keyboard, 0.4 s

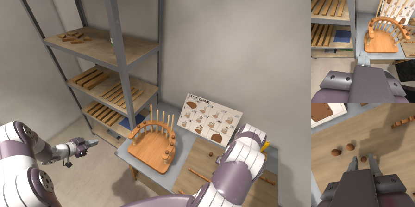R 448 941 395, 29 90 32, 74 0 -67, 34. L -342 704 423, 53 57 63, 75 3 -66, 0. Base. Camera 1778, 0 69 73, 100 0 0

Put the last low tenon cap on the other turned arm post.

R> a1 f7
